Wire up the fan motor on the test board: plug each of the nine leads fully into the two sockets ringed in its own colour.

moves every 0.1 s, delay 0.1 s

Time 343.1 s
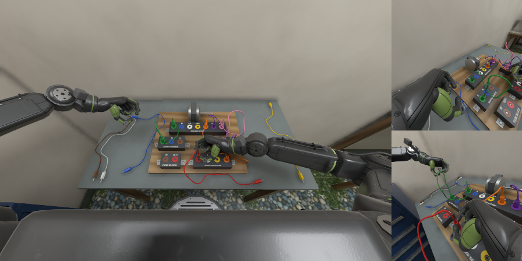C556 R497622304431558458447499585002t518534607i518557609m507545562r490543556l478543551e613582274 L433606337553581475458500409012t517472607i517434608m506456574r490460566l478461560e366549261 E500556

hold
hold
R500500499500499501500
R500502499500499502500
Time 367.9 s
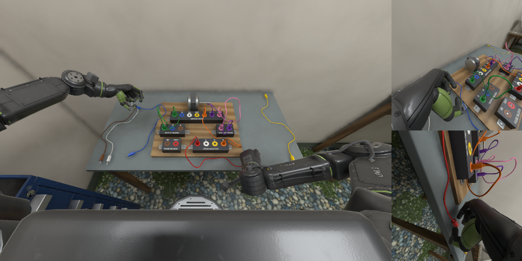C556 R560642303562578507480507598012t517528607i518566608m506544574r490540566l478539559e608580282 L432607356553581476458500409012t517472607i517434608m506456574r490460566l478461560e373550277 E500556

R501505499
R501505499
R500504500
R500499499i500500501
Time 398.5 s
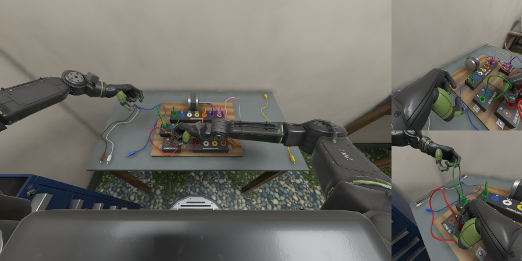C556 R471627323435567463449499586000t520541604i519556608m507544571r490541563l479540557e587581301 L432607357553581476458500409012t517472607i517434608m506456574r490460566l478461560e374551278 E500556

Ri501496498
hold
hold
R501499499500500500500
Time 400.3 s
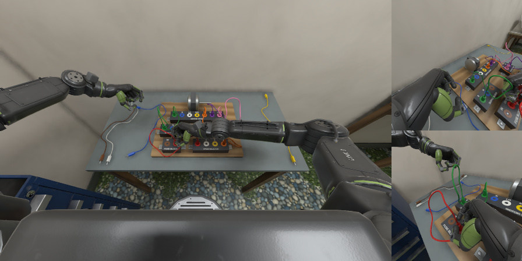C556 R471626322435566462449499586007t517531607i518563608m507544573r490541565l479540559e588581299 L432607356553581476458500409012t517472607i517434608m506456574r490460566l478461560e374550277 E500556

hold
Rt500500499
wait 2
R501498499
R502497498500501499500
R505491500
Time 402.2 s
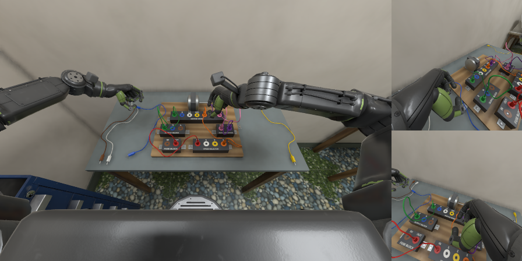C556 R511590337457590500503502600012t518528606i517566608m507544574r490541565l479539559e607553294 L432607356553581476458500409012t517472607i517434608m506456574r490460566l478461560e374550277 E500556

R567502499496521484500
R567506495494521484500
R566508493493521485500
R565512490492522485500
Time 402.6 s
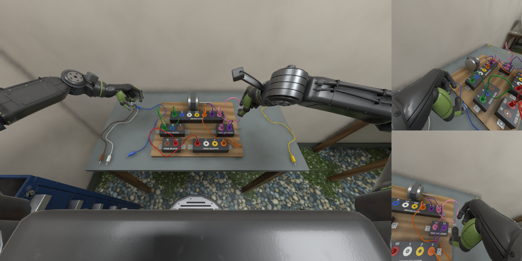C556 R541591337480598505536503593012t518528606i517566608m507544574r490541565l479539559e615549285 L432607356553581476458500409012t517472607i517434608m506456574r490460566l478461560e373550277 E500556

R564514488490522486500e512496483
R564515485488522487500
R563516483488521487500
R562517480487522488500
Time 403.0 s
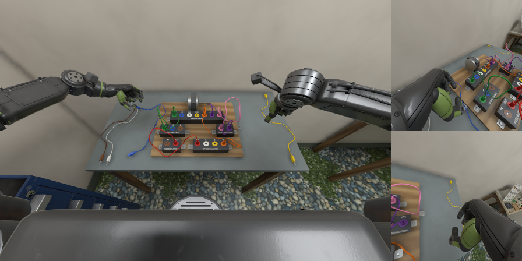C556 R570597333500600494565504576012t518528606i517566608m507544574r490541565l479539559e620548277 L432607356553581476458500409012t517472607i517434608m506456574r490460566l478461560e373550277 E500556

R558517478486522489500
R551521476485523491500
R542526475484522492500
R532534475483522493500e498508504
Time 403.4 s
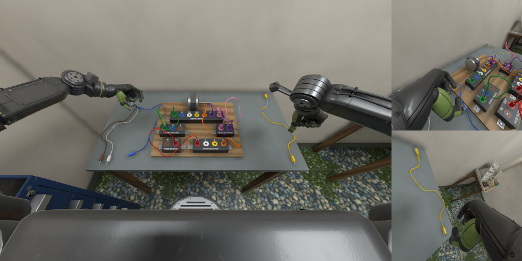C556 R595605323510596472587505549012t518528606i517566608m507544574r490541565l479539559e624550270 L432607356553581476458500409012t517472607i517434608m506456574r490460566l478461560e373550277 E500556

R521542477483522495500e494510512
R513547481485520496500e490509519
R508548485487518497500e487508523
R505541490490514499500e487509521
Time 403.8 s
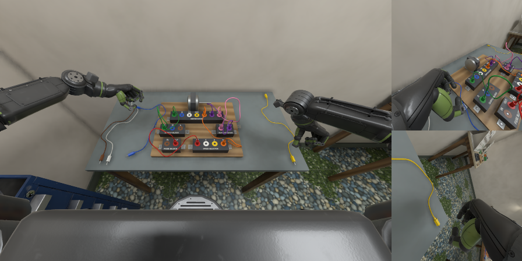C556 R605623312504585447598506517012t518528606i517566608m507544574r490541565l479539559e621554274 L432607356553581476458500409012t517472607i517434608m506456574r490460566l478461560e373550277 E500556

R504533494493509500500e489513515
R503522497496505500500e492510510
R502512498
R500504499
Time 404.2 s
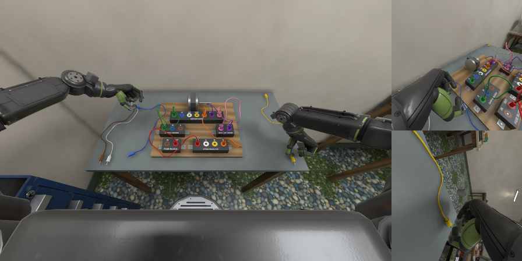C556 R607638309495577437600506500012t518528606i517566608m507544574r490541565l479539559e617559281 L432607356553581476458500409012t517472607i517434608m506456574r490460566l478461560e373550277 E500556

hold
hold
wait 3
R499499499
hold
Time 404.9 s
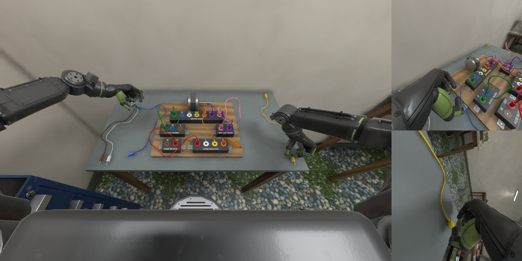C556 R607639309495577437600506500012t518528606i517566608m507544574r490541565l479539559e616559281 L432607356553581476458500409012t517472607i517434608m506456574r490460566l478461560e373550277 E500556

hold
hold
R500500500
R500502500
R500504500500499500500
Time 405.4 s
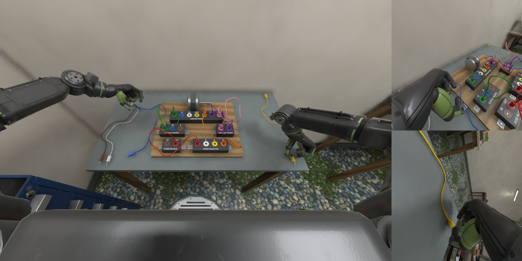C556 R607639309495577437600506500012t518528606i517566608m507544574r490541565l479539559e616559282 L432607356553581476458500409012t517472607i517434608m506456574r490460566l478461560e373550277 E500556

R500505499
R500505499
R500505499
R500505499
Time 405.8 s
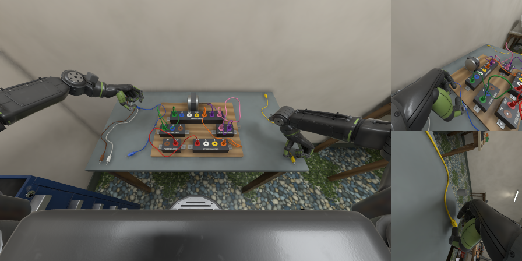C556 R607642309496577437600506501012t518528606i517566608m507544574r490541565l479539559e616560282 L432607356553581476458500409012t517472607i517434608m506456574r490460566l478461560e373550277 E500556

R500505499
R500505499
R500504499
R500499499
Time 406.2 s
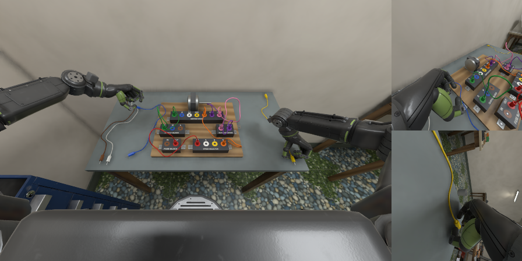C556 R607644309496577437600506501012t518528606i517566607m507544574r490541565l479539559e615562283 L432607356553581476458500409012t517472607i517434608m506456574r490460566l478461560e373550277 E500556

Ri500500501
hold
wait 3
R500500499t500502500i500498500
Rt500505500i501495500
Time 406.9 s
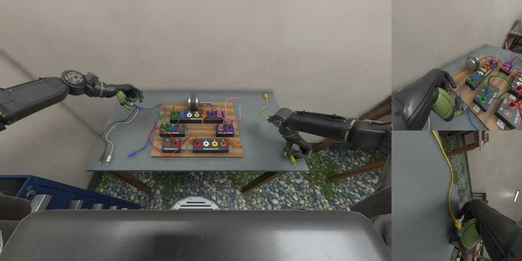C556 R607644309496577437600506501012t518528607i517566608m507544574r490541565l479539559e615562283 L432607356553581476458500409012t517472607i517434608m506456574r490460566l478461560e373550277 E500556

R500501498
Ri501495500
Ri500496501
Rt500501500i500496501
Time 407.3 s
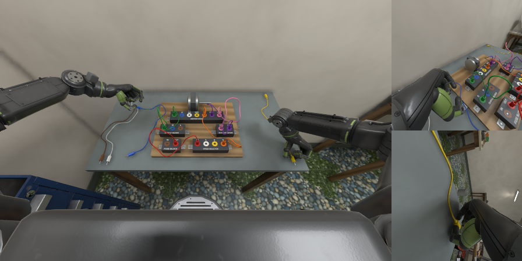C556 R607644309496577437600506501005t518533607i518562607m507544574r490541565l479539559e615562283 L432607356553581476458500409012t517472607i517434608m506456574r490460566l478461560e373550277 E500556

Rt500502500i500496501
Rt500499500i500499500
Rt501508495i502491495m500500499r500500499l500500499
Rt503518488i504483488m500500497r500500497l501500497
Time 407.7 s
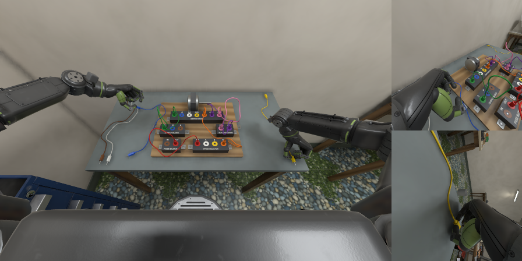C556 R607644309496578437600506501003t517533607i518559608m507544574r490541565l479539559e615562283 L432607356553581476458500409012t517472607i517434608m506456574r490460566l478461560e373550277 E500556

Rt503525483i505477483
Rt503524484i505478485m500500497r500500497l501501497
R500500499t503525483i505477484m500500497r500500497l501501497
Rm500500497
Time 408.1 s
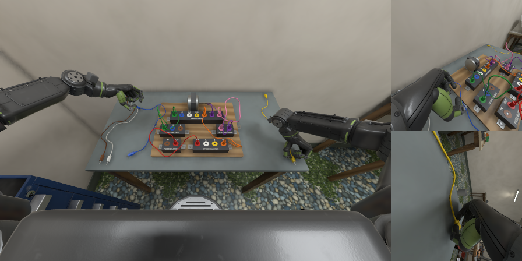C556 R607644309496577437600506501001t518535606i519558607m507544571r491541562l479539556e615562283 L432607356553581476458500409012t517472607i517434608m506456574r490460566l478461560e373550277 E500556

Rm500500497r499500497l500500498
Rt503525482m500500497l500500498
Rm500500497r500501497l500500498
hold
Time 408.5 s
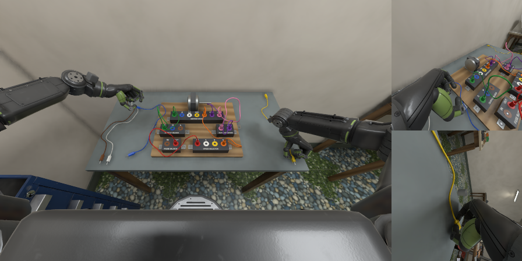C556 R607644309496577437600506501001t518535607i519558607m507544567r490540559l479540553e615562283 L432607356553581476458500409012t517472607i517434608m506456574r490460566l478461560e373550277 E500556

Rm500501498r500501498l500501499
hold
hold
R500497500501499500500m500501499r499501499l500501499
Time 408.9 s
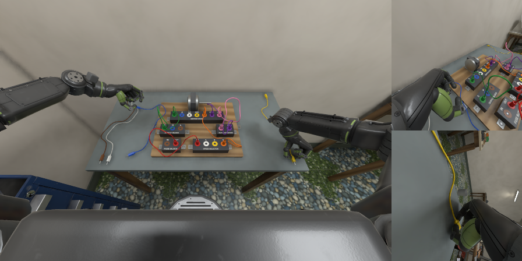C556 R607644309496577437600506501001t518535607i519558608m507545564r490541557l479541552e615562283 L432607356553581476458500409012t517472607i517434608m506456574r490460566l478461560e373550277 E500556

R500492501502498500500
R500484503503496501500t502523483i505478484m500500499r500501499
R500476506505494501500t502520486i504481487m500500498r500501499l500501499
R499469511509491501500t501516490i503485491m500501497r500501498
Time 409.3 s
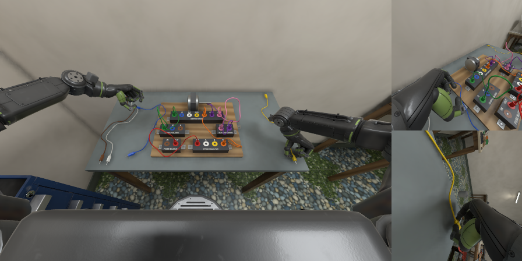C556 R607641310498579439600507505002t518535607i519558608m507545563r490542556l478542551e616560281 L432607356553581475458500409012t517472607i517434608m506456574r490460566l478461560e373550277 E500556

R498466516512487502500t500512492i502489493m500501498
R497465521514484503500m500500501r500501500
R495465525516481504500t501513492i503487492
R493466526517480505500t501512493i503489493
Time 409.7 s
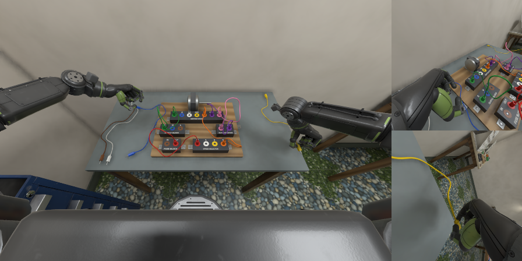C556 R607627318505588454597507524002t518535606i518558608m507546561r490543555l478543550e621553275 L432607356553581476458500409012t517472607i517434608m506456574r490460566l478461560e373550277 E500556

R491468525517479506500l500499501
R487473520516479508500
R482478515515478509500t501512493i498488493
R475486507514477510500t502512494l501500500
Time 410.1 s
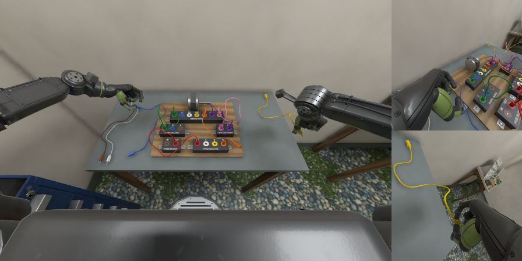C556 R603614330507598479583506555001t517536605i524557607m507546562r490544555l478542551e626549266 L432607356553581476458500409012t517472607i517434608m506456574r490460566l478461560e373550277 E500556

R469491501513477511500
R465494497511477512500t504514493i497486491
R464496496510477513500t505517490i498484488
R463497495509477514500t505519488i499481486
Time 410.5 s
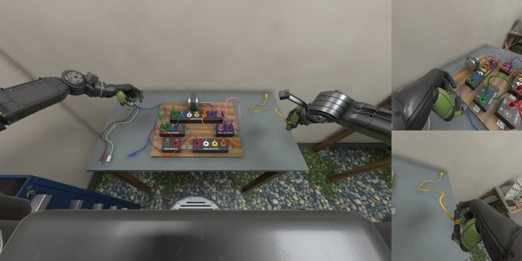C556 R589609332495600499558504581000t516536605i523557608m507546562r490544555l478542551e629549255 L432607356553581476458500409012t517472607i517434608m506456574r490460566l478461560e373550277 E500556

R463497495507476515500t505522486i503479484
R463497495506476515500t504524483i505478482
R463497495505477516500t503524484
R459498495503477517500
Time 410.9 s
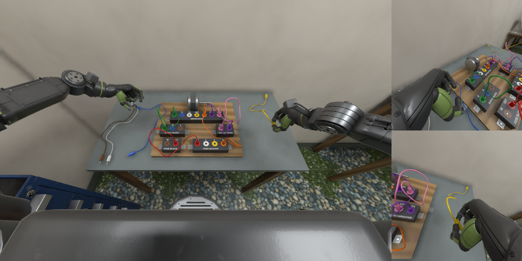C556 R572608331474596504525502597000t519536605i519557608m507546562r490544555l478542551e630549247 L432607356553581476458500409012t517472607i517434608m506456574r490460566l478461560e373550278 E500556

R457500494502478517500
R453501493501479518500e498501518
R449502492499479519500e496501528
R448502492498479519500
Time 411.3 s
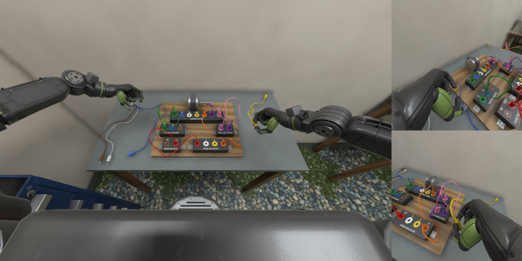C556 R552608328450587494490501599000t520537605i518557608m507546562r490544555l478542551e630550251 L432607356553581476458500409012t517472607i517434608m506456574r490460566l478461560e373551278 E500556

R448503492497480518500
R451507492495482516500e487522536
R457511494495485514500
R467516495496489512500t502525483i506476482
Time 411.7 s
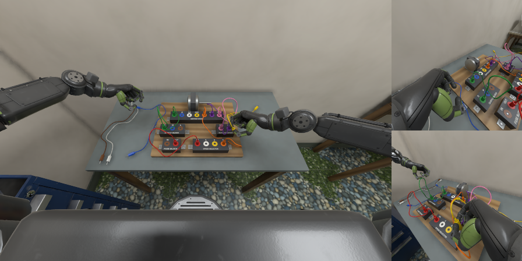C556 R529609324434570472461499592000t520537605i518557608m507546562r490544555l478542551e625554266 L432607356553581476458500409012t517472607i517434608m506456574r490460566l478461560e373550277 E500556

R475520498497492509500t501523484i505477483
R485522499498496505500t501521486i505479485
R492520500499499502500t500517490i504482489m500500499r500500499l500501499
R496515500499500501500t500513493i503486492
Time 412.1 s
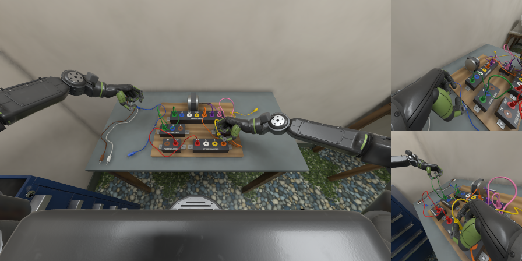C556 R517617322430559460450498586000t520537605i519557608m507546562r490544555l478542551e619567274 L432607356553581476458500409012t517472607i517434608m506456574r490460566l478461560e373550277 E500556

R498509500t499512494i502487493
R500504500i503487493l500500501
hold
hold
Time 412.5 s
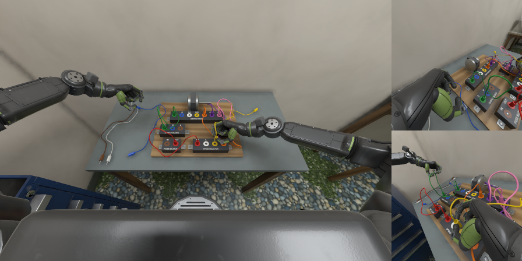C556 R516622323429558460450498586000t518536606i523557608m507546561r490544555l478543550e618570275 L432607356553581476458500409012t517472607i517434608m506456574r490460566l478461560e373550277 E500556

Ri503486492m500500501r500500501
hold
hold
hold
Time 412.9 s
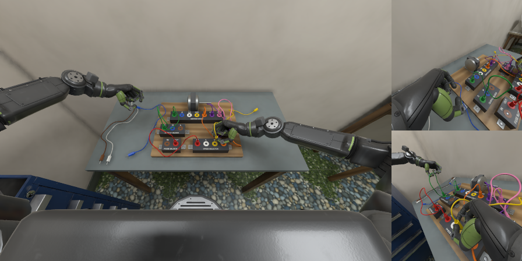C556 R516622323429558460450498586001t517536606i518557609m507546562r490544555l477543551e618570275 L432607356553581476458500409012t517472607i517434608m506456574r490460566l478461560e373550277 E500556

R500500499500500502500
R500502499499499505500
R499504498499499507500
R499505499499499509500
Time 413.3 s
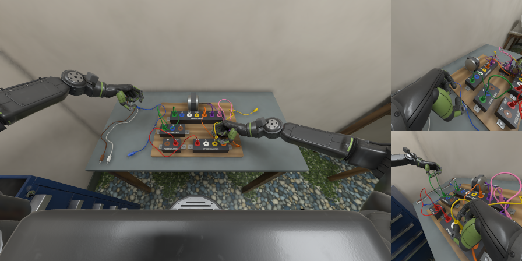C556 R516622323428555459449497586001t517536606i518557609m507546562r490544556l478543551e617573274 L432607356553581476458500409012t517472607i517434608m506456574r490460566l478461560e373550277 E500556

R500504499499499509500t502514492i503486491l501499500
R500504499499500509500i503485490
R499505499499500508500t502517489i504482488e493520492
R499505499t503520487i505480486e494516494
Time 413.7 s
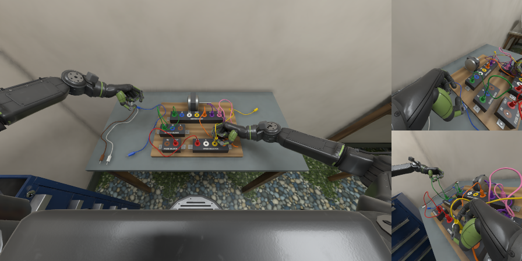C556 R516624323421545458449492586001t518536606i518557609m507546562r490544556l478542551e615580271 L432607356553581476458500409012t517472607i517434608m506456574r490460566l478461560e373550277 E500556

R500504499t503522485i505478484e496510497
R499503499500499501500t504524483i506476482e497508498
R499503499t503526482i506475480e496508498
R499503499e497506498
